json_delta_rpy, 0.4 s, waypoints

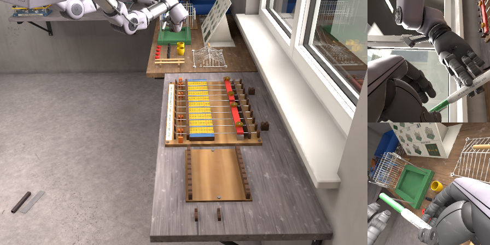R 686 -19 218, 3 97 -22, 83 -15 -55, 8, tips 15 36 124, 22 59 125, 5 59 125, -12 43 55, -28 40 51. L 705 14 283, 77 -40 -50, 22 90 -38, 22, tips 15 -28 125, 22 -65 126, 5 -65 125, -11 -40 67, -27 -37 59. Base. Camera -659 -1266 743, 65 55 -53, 64 -77 -1

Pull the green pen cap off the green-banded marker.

{"right": {"position": {"x": -0.4, "y": -0.2, "z": -0.3}, "grip": 0.00, "thumb": {"thumb_x": 1.0, "thumb_y": 16.0, "thumb_z": -6.0}, "index": {"index_x": -1.0, "index_y": -9.4, "index_z": -2.9}, "middle": {"middle_x": 0.0, "middle_y": -7.9, "middle_z": -3.4}, "ring": {"ring_x": 0.1, "ring_y": 0.0, "ring_z": -0.1}, "little": {"little_x": 0.2, "little_y": 0.1, "little_z": 0.0}}, "left": {"position": {"x": 17.9, "y": -7.8, "z": -12.2}, "rotation": {"roll": -0.6, "pitch": 1.2, "yaw": 0.1}, "grip": 0.22, "thumb": {"thumb_x": 0.0, "thumb_y": -0.1, "thumb_z": 0.0}, "index": {"index_x": 0.1, "index_y": -0.1, "index_z": 0.2}, "middle": {"middle_x": 0.0, "middle_y": 0.5, "middle_z": 0.2}, "ring": {"ring_x": 0.0, "ring_y": 0.2, "ring_z": 0.4}, "little": {"little_x": 0.3, "little_y": -0.1, "little_z": -0.1}}}
